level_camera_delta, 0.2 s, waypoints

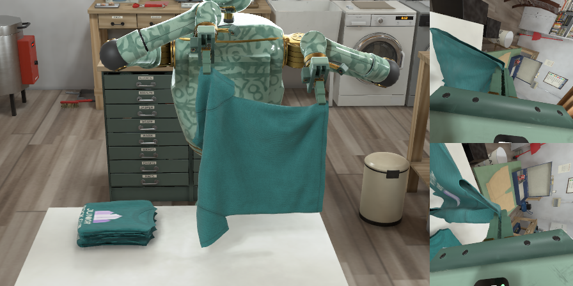R -20 465 1625, 2 58 -81, 1 -82 -58, 3. L 301 554 1633, 3 58 -81, 1 -81 -58, 3. Base. Camera 1803, 0 38 92, 100 -1 0

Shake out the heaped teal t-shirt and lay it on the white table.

R500500500500500500502 L500500500500500500502 B500500500
